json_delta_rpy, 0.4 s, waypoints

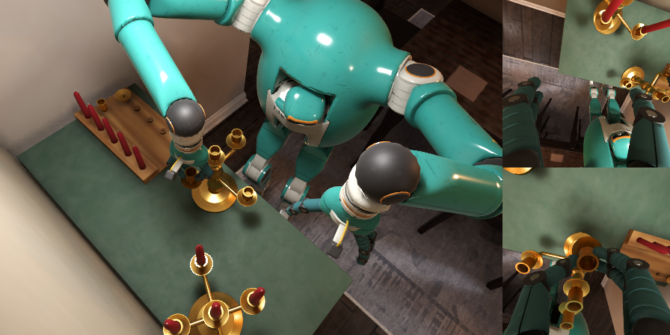R 462 -128 255, 0 -2 -100, 14 -99 2, 20, tips 0 -19 145, 12 18 146, -12 19 146. L 489 208 442, 0 0 -100, 0 -100 0, 126, tips 0 75 145, 12 -74 147, -12 -74 147. Base. Camera 746 138 1014, -44 -17 -88, -52 85 10

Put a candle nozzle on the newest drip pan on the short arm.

{"right": {"position": {"x": 1.8, "y": -0.3, "z": 0.9}, "rotation": {"roll": 0.6, "pitch": -0.7, "yaw": -49.4}, "grip": 0.04, "thumb": {"thumb_x": 0.0, "thumb_y": 11.4, "thumb_z": -3.9}, "index": {"index_x": 0.0, "index_y": -10.8, "index_z": -3.6}, "middle": {"middle_x": 0.0, "middle_y": -7.7, "middle_z": -2.8}}, "left": {"position": {"x": -0.1, "y": 0.5, "z": -0.2}}, "base": {"forward": 0.1, "left": -0.1, "turn_left": 0.0}}
